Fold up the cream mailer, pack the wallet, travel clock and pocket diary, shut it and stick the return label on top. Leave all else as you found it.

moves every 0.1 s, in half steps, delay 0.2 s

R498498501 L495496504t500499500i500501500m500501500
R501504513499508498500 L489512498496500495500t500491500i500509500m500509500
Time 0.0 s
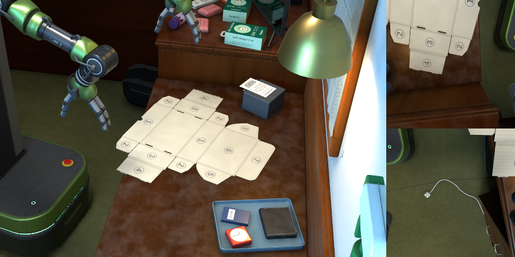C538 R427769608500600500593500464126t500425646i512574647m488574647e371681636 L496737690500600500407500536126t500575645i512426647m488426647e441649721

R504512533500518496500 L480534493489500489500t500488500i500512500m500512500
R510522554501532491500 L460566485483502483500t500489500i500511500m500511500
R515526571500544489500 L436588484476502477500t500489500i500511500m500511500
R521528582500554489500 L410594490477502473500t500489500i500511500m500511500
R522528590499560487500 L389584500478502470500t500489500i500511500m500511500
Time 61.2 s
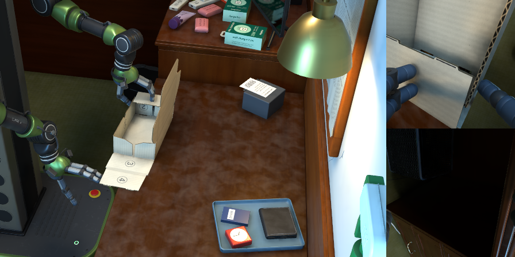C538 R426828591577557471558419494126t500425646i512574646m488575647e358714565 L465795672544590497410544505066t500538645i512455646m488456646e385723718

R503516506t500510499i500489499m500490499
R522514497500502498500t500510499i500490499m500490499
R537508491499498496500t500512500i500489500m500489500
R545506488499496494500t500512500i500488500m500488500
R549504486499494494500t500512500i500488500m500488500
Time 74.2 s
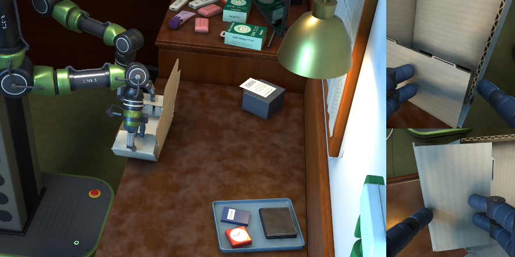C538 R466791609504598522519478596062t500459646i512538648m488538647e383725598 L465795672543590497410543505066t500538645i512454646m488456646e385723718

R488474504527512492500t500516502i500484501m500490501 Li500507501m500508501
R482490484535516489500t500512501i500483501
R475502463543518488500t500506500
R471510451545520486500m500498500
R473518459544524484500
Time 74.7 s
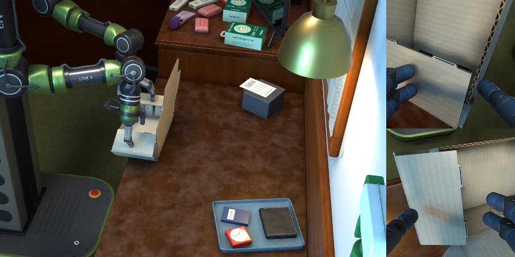C538 R465783612509594534523465591070t500456646i512545647m488542646e379724597 L465795672543590497410543505066t500538645i512454646m488456646e385723718

R474526473542528482500 Li500508501
R474534485538530483500 Lt500498500
R475540491534530481500 Lm500509501
R480536505522524485500 Lm500509500
R487530522
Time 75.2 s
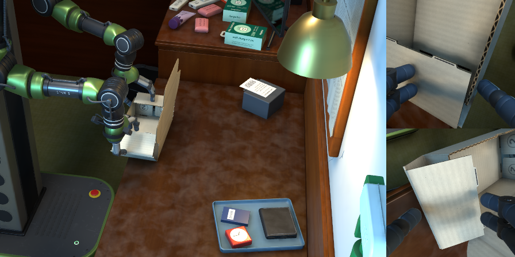C538 R460786605523580556530440574065t500459646i512540647m488540647e367722602 L465795672543590497410543505066t500538645i512454646m488456646e385723718

R500520548501510496500
R511516567496504501500
R513512567492502503500
R513510557488502504500
R511508541485500508500
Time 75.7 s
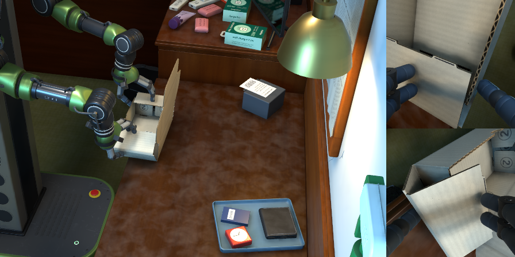C538 R458792610537571561534429562065t500459646i512540647m488540647e361721603 L465795672543590497410543505066t500538645i512454646m488456646e385723718

R510508531483500508500
R509506521487500508500
Rt500501500
hold
hold
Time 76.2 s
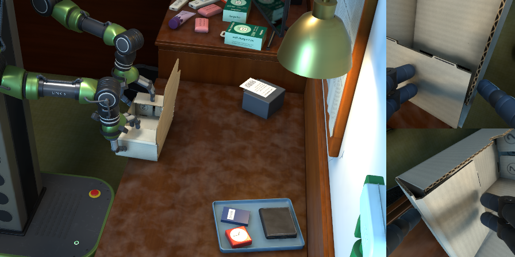C538 R460793619534578553537437568065t500458646i512540647m488540647e364722597 L465795672543590497410543505066t500538645i512454646m488456646e385723718

hold
R505510505487498508500i500496500m500496500
R505518509472498516500t500501500i500495500m500495500
R506528511460496521500t500499500i500495500m500495500
R505532509456494520500t500499500i500495500m500495500
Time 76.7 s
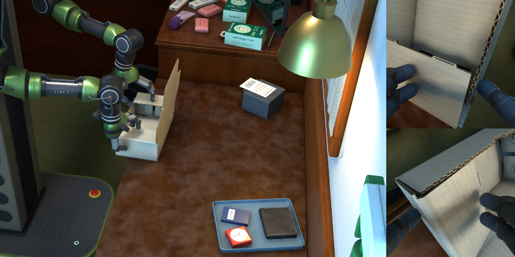C538 R460794619532580551538439570064t500458645i512540647m488540647e365722597 L465795672543590497410543505066t500538645i512454646m488456646e385723718

R505530507458492518500i500495500m500495500
R504528503463490513500i500495500m500501500
R504524499469486508500i500494500
R504524498472482506500i500498500
R505522495474480501500t500506500i500495499m500494500
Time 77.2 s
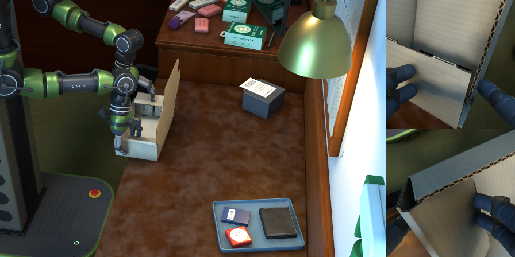C538 R460799620520594529541465584058t500457645i512532647m488534646e376724595 L465795672543590497410543505066t500538645i512454646m488456646e385723718

R507520495476478501500i500496499
R507520495476476499500t500506499i500496499
R507520495476476499500t500505499i500495499m500494499 Lt500499500
R509518495478480499500t500505499i500495499m500495499
R509516495482484500500t500504500i500495500m500495500
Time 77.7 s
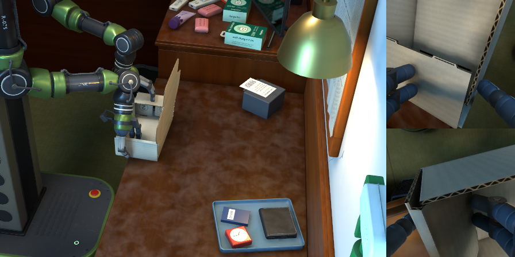C538 R461804619516598513528483595048t500464645i512528646m488530646e381724596 L465795672543590497410544505066t500538645i512454646m488456646e385723718

R507512493486490500500t500504500i500495500m500496500
R507508491t500504500i500495500m500496500
R505506489494498501500t500505499i500494499m500495499
R504504487t500506499i500493499m500495499
R502502488500500500500t500506499i500493499m500494499
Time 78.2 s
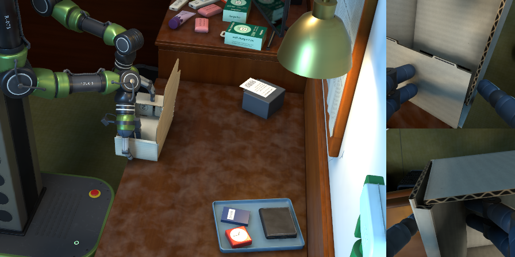C538 R463807617515599504519493598036t500470645i512522646m488523646e384724597 L465795672543590497410544505066t500538645i512454646m488456646e385723718

R500500488504500499500t500506499i500492499m500494499
R501500490508500499500t500506499i500492498m500494499
R501498494514500496500t500507499i500492498m500494499
R501498496518500496500t500507499i500492498m500494499
R499496496524500495500t500506499i500490498m500492499
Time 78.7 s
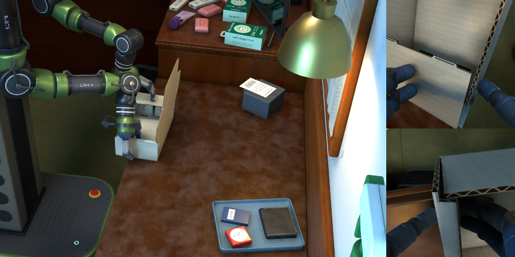C538 R463807615515599505519492598020t500479643i512516645m488516645e383724597 L465795672543590496410544505066t500538645i512454646m488456646e385723718

R499496494528500494500t500506498i500490497m500491498
R499494492529500494500t500506498i500489496m500491497
R499496494524500495500t500507498i500489496m500490497
R499496496t500507498i500490497m500491497
Rt500507498i500490497m500490497
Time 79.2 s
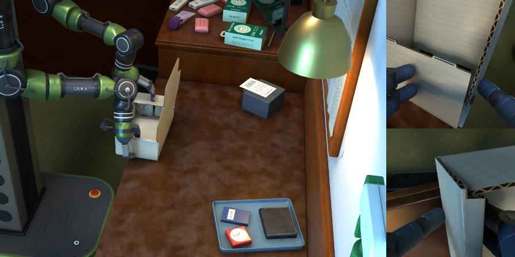C538 R463806615518596521518475595006t500487641i512509645m488511645e378724595 L465795672543590496410544505066t500538645i512454646m488456646e385723718

Rt500508497i500489496m500489496
Rt500510496i500487495m500488495 Lt500498500
Rt500511496m500487495
Rt500512495i500486494m500487494
R500502500490500503500t500513495i500485494m500486494
R500506502478500505500t500514494i500484493m500485493
R500508502469500508500m500484493 Lt500499500
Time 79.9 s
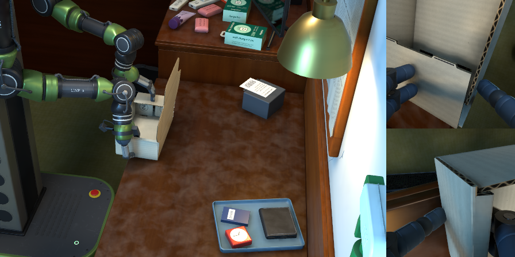C538 R463806615520595526518471594004t500488642i512508646m488510646e376724595 L465795672543590496410544504066t500538645i512454646m488456646e385723718

R501508504465500507500t500515493i500483492
R500506502472500506500
hold
hold
hold
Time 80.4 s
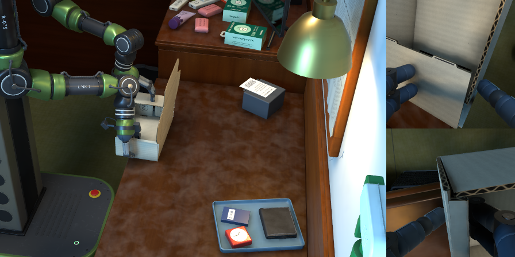C538 R463807615516598509519488597003t500488642i512508646m488508645e382724596 L465795672543590496410543505066t500538646i512454646m488456646e385723718

hold
R500506498494500501500
R500510500490500503500
R500512500486500504500
R500514500484500504500
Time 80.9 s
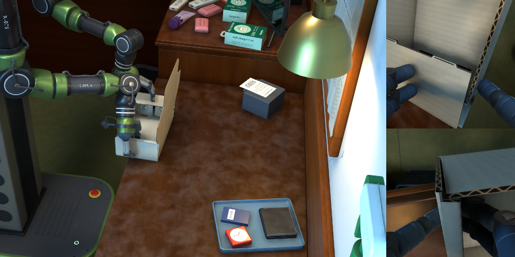C538 R463807615516599506519491598003t500488642i512508646m488508645e383724596 L465795672543590496410544505066t500538646i512454646m488456646e385723718

hold
R500514498 Lt500498499
hold
Ri500485494m500487495
Lt500498500
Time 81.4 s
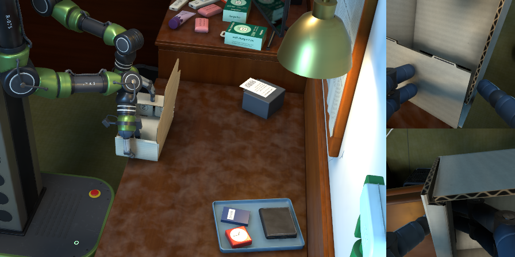C538 R463807616514599499519499598003t500487643i512507645m488507645e386724598 L465795672543590496410544505066t500538645i512454646m488456646e385723718

hold
Rt500513494i500489495m500490496
R499510496t500504499i500496499m500497499
R499504496t500499500i500501500m500501500
R499500496t500498500i500502500m500502500
R500498498t500497500i500503500m500503500
Rt500496500i500503500m500503500
R500498500t500498500i500502500 Lt500499500
R500498500t500501500m500502500
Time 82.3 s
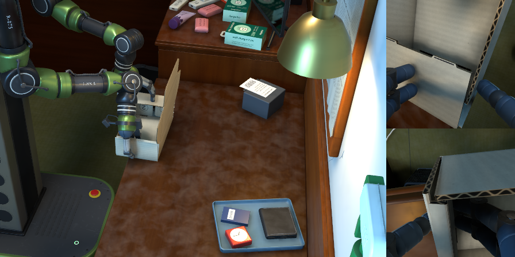C538 R463807615514599498519499598009t500485643i512510645m488511645e386725598 L465795672543590496410544505066t500537645i512454646m488456646e385723718

Rt500503500
Rm500500499
Lt500498500
R502496500t500497500i500505500m500505500
R502476500506500499500t500495502i500508501m500507502
R506452497514500498500t500494502m500507502
R505426495520500495500t500495502i500505501m500505501
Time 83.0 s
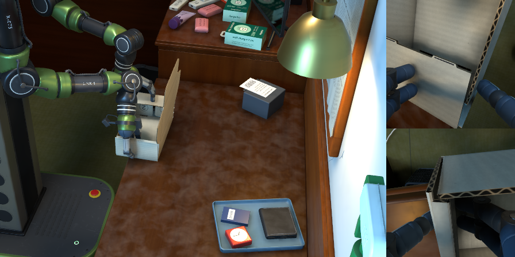C538 R463807615514599498519500598011t500485643i512513645m488513645e385725598 L465795672543590496410544505066t500538645i512454646m488456646e385723718

R507410495524498497500
R509416493522498499500 Lt500499500
R511434489521498503500t500499500i500501500
R515460474518498512500
R519480461515496520500t500499500
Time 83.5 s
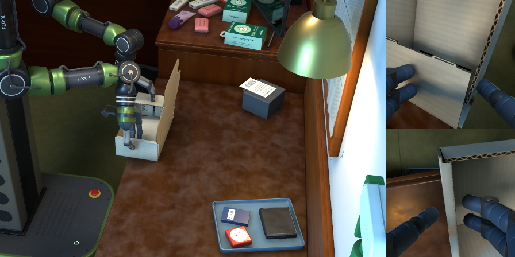C538 R464794615516598510518487598026t500478645i512521646m488521646e380724595 L465795672543590496410544505066t500538645i512454646m488456646e385723718

R517498463511496519500 Lt500498500
R513510476508496515500
R505518489
R504520498
R502518500
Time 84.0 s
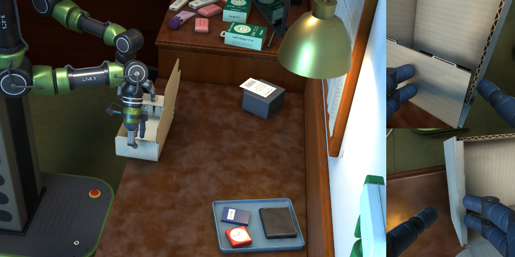C538 R467789609506598520518480596027t500477645i512522646m488522646e383724597 L465795672543590496410543505066t500538645i512454646m488456646e385723718

R500518500 Lt500499500
Rm500500501
Ri500500501
Lt500498499i500509500
Lm500510500
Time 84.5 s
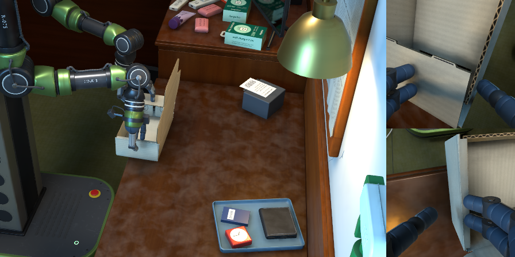C538 R467791609504598522517478596028t500477645i512522646m488522646e384724598 L465795672543590496410544505066t500537645i512453646m488456646e385723718

Lt500498500
Ri500499502
Rm500500502 L496514502
L495506505
L491494505t500499500
